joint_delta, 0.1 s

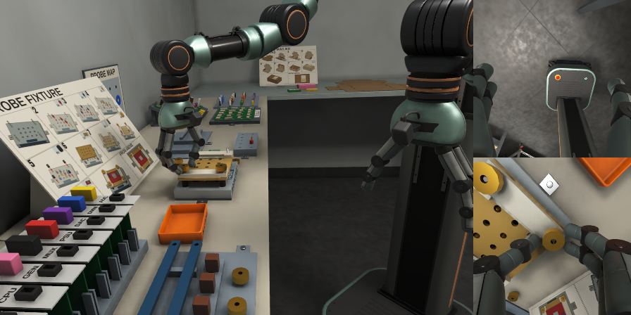R joints 42 3 43 2 -85 -8, 622 -266 81, 0 0 -100, 99 10 0, 27, tips 0 -22 146, 12 21 147, -12 21 146. L joints 13 -10 94 -10 -106 89, 484 183 114, 0 0 -100, 0 -100 0, 126, tips 0 75 145, 12 -74 147, -12 -74 147. Torso joints 880. Base. Camera 941 367 348, -56 -75 -35, -79 61 -5

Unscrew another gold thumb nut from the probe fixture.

R502499497500501790500t500500500i500499500m500499500 B500500500
